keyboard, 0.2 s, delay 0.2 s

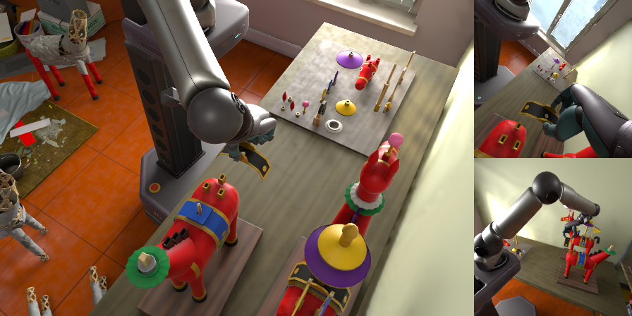R 13 604 458, 0 100 -1, 49 0 87, 21, tips 15 21 124, 15 71 125, 7 43 71, -10 41 63, -21 39 58. Base. Camera 1672, 0 81 58, 100 0 0

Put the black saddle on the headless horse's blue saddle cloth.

> a27 f11 s28 x14
